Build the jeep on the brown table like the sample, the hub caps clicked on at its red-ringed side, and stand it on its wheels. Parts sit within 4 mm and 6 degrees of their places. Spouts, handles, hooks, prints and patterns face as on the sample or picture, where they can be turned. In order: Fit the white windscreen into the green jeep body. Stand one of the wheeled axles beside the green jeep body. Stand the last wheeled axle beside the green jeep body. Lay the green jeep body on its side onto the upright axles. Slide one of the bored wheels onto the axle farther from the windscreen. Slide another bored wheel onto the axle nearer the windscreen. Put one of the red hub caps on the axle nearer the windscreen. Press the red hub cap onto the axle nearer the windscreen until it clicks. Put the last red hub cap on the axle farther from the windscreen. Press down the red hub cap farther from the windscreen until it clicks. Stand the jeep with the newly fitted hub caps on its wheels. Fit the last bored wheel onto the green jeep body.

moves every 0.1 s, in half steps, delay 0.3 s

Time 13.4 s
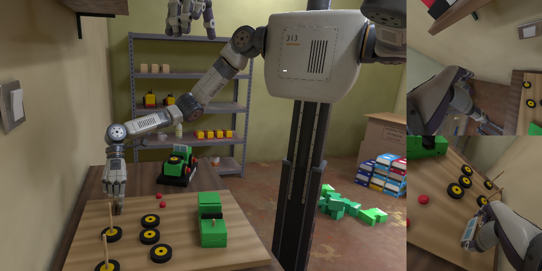C518 R432621452500600500524500403042t515507625i515585626m506543574r490540566l478539560e486555522 L495491374500600500554500584096t515512623i521394624m504394625r487393622l472396602e585472380

Rt502529496m500500497r500500497l501500497
Rt502531495i502472494m500500497r500500497l501500497
R500500500m500500497r500500497
R502494500t502530495m500500497r500500497l500500498
R504486500500498500500t502529495i504471495m500500497r500501497l500500498
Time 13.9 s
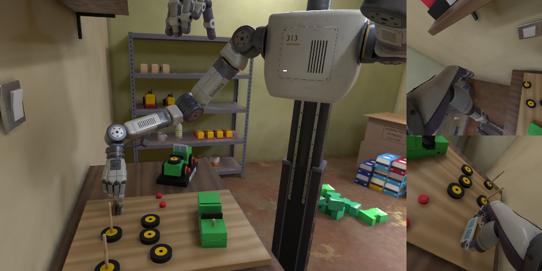C518 R432621452500600500524500403040t515508625i515583625m506544571r490540563l479539556e486555522 L495491374500600500554500584096t515512623i521394624m504394625r487393622l472396602e585472380

R512476499498492500500
R526468498496484502500m500500497r500501498l500501498
R546462496494474503500
R562462492492464503500
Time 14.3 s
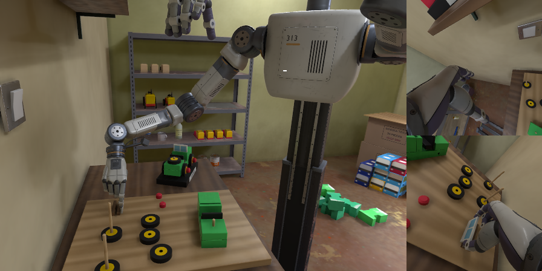C518 R433620451500600500525500403040t516509625i515583625m506544567r490540559l479539554e486554524 L495491374500600500554500584096t515512623i521394624m504394625r487393622l472396602e585472380

R576464491490460503500m500501498r499501499l500501499
R581468491490460503500
R585472490492460503500
R585474490492458503500r500501499l500501499
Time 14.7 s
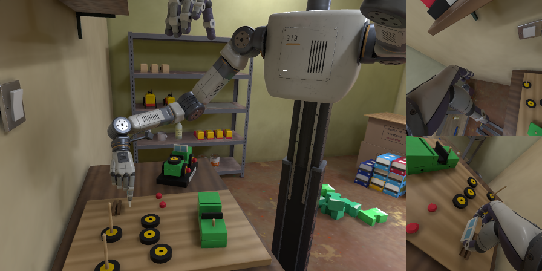C518 R443612450498600495543497410040t516509624i515583625m506544564r490541557l479540552e488554529 L495491374500600500554500584096t515512623i521394624m504394625r487393622l472396602e585472380

R585478490490458503500
R585480490490460503500
R587480490490460503500e517508509
R589482490492460505500
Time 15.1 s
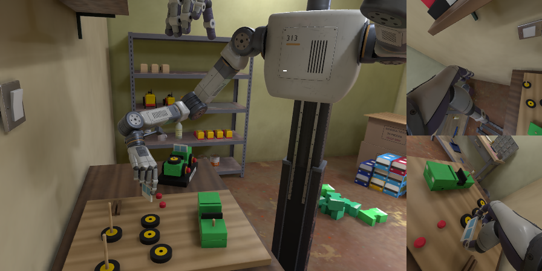C518 R457607448497599490564494424040t516509624i515583625m506545563r490542557l478541551e490555533 L495491374500600500554500584096t515512623i521394624m504394625r487393622l472396602e585472380

R589484490492458505500
R587486490490458503500
R587488490490460503500
R587492490492460503500
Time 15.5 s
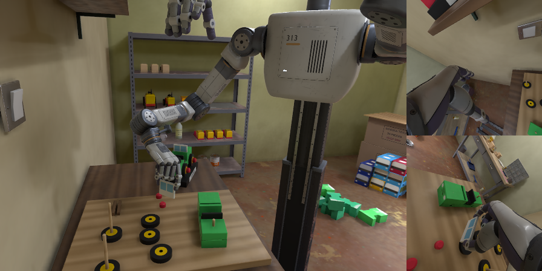C518 R477603446498598482585492448040t516509624i515583625m506545563r490542556l478542551e493556535 L495491374500600500554500584096t515512623i521394624m504394625r487393622l472396602e585472380

R585496490492460503500
R579500489490458503500
R566506492490458503500
R550510493490460503500
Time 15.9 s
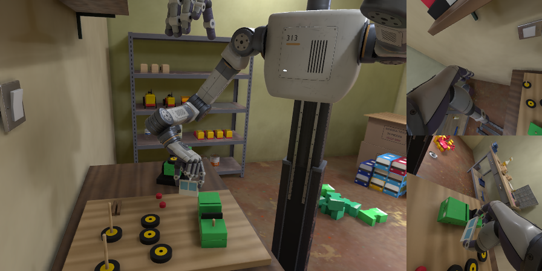C518 R492601444500597476595492471040t516509624i515583625m506545563r490542556l478542551e494557535 L495491374500600500554500584096t515512623i521394624m504394625r487393622l472396602e585472380

R532512497494468503500
R516512499496478502500
R506508499498488500500
R502504500
